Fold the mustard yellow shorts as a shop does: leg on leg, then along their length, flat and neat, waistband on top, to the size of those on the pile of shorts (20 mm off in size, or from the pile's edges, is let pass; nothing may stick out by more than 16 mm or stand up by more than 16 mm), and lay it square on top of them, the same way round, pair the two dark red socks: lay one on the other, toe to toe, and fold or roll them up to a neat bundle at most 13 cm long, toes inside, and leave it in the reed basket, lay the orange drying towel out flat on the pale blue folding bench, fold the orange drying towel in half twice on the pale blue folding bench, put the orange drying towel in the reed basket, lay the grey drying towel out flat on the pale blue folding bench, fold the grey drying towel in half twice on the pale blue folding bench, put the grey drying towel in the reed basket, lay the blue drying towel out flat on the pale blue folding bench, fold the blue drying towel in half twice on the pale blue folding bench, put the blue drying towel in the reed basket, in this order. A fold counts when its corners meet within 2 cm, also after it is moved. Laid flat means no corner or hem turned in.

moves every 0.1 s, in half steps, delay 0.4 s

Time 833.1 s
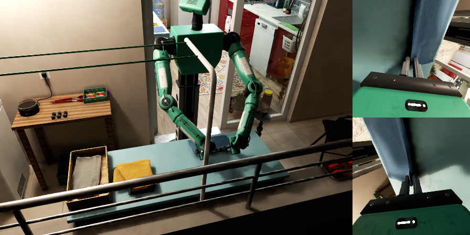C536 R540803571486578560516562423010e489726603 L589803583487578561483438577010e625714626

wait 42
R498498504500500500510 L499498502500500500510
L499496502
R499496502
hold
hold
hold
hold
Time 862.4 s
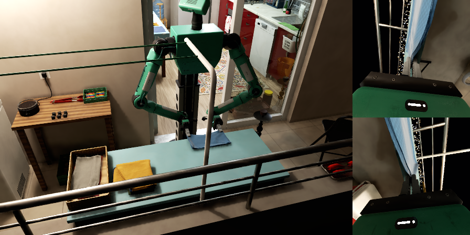C536 R526806616520510403502400490005e437752653 L584805628521510403498599510005e649747684

hold
L499498502
hold
hold
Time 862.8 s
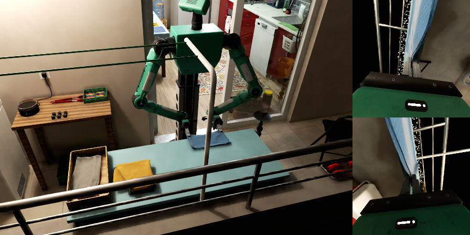C536 R526806616520510403502400490006e437752653 L584806629521510403498599510004e649747684

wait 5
R502490501506500501500 L500490500505500502500
R503478499512500503500e483488484 L498478499512500503500e519486491
R502468496518498504500 L500466496515500505500e527480488
R501462494520498504500 L502460495518500504500e533476490
R502456490520500504500 L503458493520500504500e532474492
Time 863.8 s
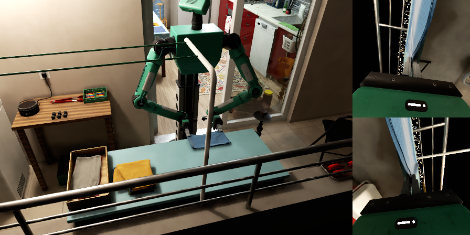C536 R526806616520510403502401490004e437752653 L584805629521511403498599511004e649747684

R503456488520500504500 L503458488520500504500e531472490
R503458488520500504500 L504458486520500504500
R504456486520500504500 L504456486520500504500
R504458486520500504500 L505458485520500504500
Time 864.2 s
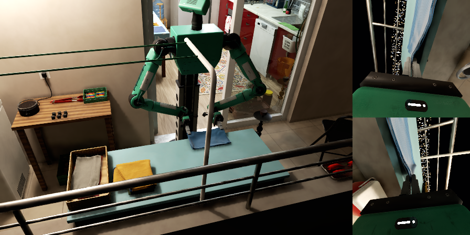C536 R527798614520526406506404474004e431747649 L584797627520526406494596526004e656741682

R505458485520500504500 L503458484520500504500
R503460484518500504500 L504460482518500504500
R504460482518500504500 L504460482518500504500e516474479
R504460480518500504500 L504460482518500504500e515472476
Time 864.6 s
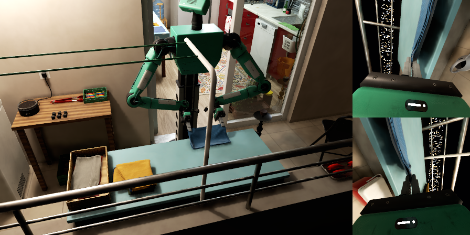C536 R527790611520540410509408461004e428745646 L585789625519540410491592539004e661737681

R504460480517500505500 L505460478516500503500e514474478
R505460478515500505500 L505460478516500503500e513474480
R506462476514500504500 L506460476514498504500e512474479
R504464476514500504500 L507464475514498504500
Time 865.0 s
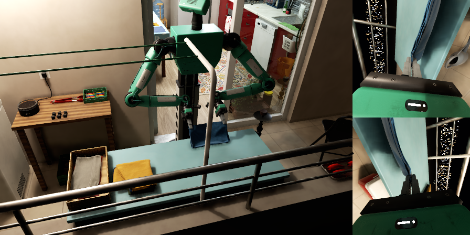C536 R528781607518553417511415448004e426741641 L586780620517553417489585552004e666731677

R505464474514500502500 L507464475514500502500
R506464472514502502500 L506464472514500502500
R507466470514500504500 L507466470514500504500
R509468471514500504500 L508468468514500504500
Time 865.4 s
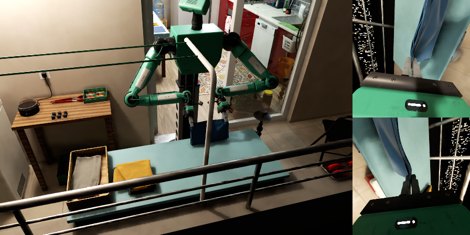C536 R529773601517563424514422439004e427738635 L587772615516562424486578561004e669725673

R508470468512500503500e514482463 L508468468512500503500
R506472466510500502500 L506472466510500502500
R506474466510500502500 L506476466510500502500
R505480474508500501500 L505480474508500501500
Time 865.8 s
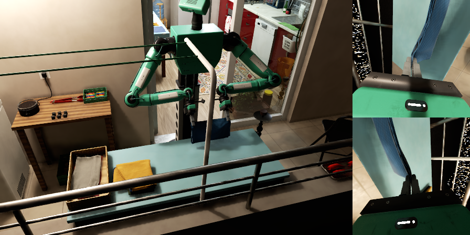C536 R531765594515571431515430431004e429735629 L589764608515571431485571569004e671720668

R503488484505500502500 L505488485506500501500
L502494495
hold
hold
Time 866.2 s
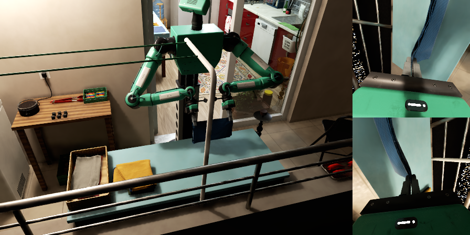C536 R533759587514577438516436425004e432732622 L590759600513577437484564575004e672715663

hold
hold
hold
L499500502
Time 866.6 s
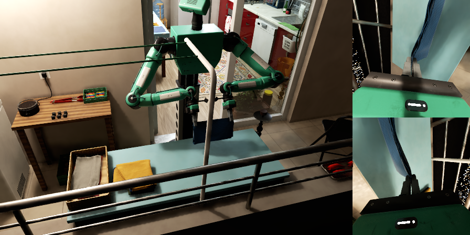C536 R533758585513578439517437424004e433731620 L591758599513578439483563576004e672713662

hold
hold
hold
hold
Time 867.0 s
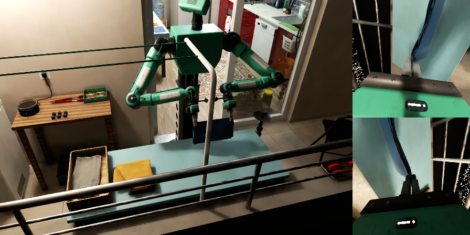C536 R533759585513578439517437424004e433731620 L591758599513578439483563576004e672713662

hold
hold
hold
hold
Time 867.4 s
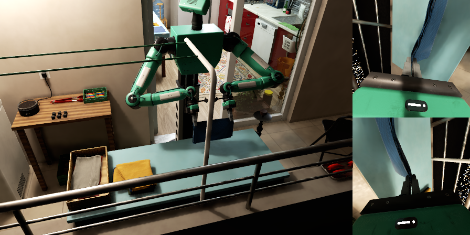C536 R533759585513578439517437424004e433731620 L591758599513578439483563576004e672714662

hold
hold
hold
hold
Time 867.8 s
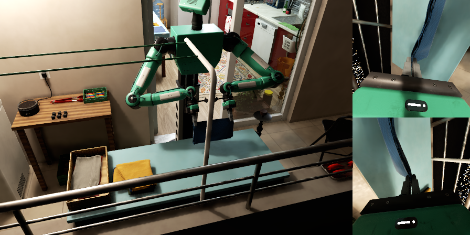C536 R533759585513578439517437424004e433731620 L591758599513578439483563576004e672714662

hold
hold
hold
hold
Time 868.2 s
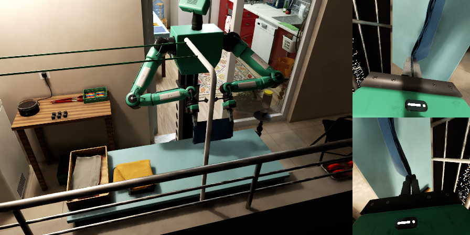C536 R533759585513578439517437424004e433731620 L591758599513578439483563576004e672714662

hold
hold
hold
hold
hold
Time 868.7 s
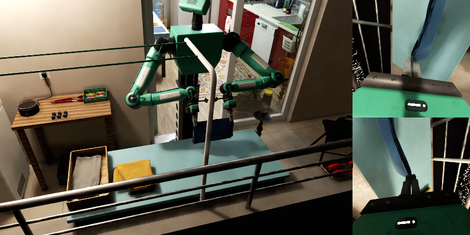C536 R533759585513578439517437424004e433731620 L591758599513578439483563576004e672714662

Le503492497
R500488500e501488498 L501488503e503482497
R499472502e501474498 L499472502e503470499
R499458502e501460498 L499458502e501460498
R499452502e501456498 L498452504e501456498
R499452502e501456498 L498452504e500456500
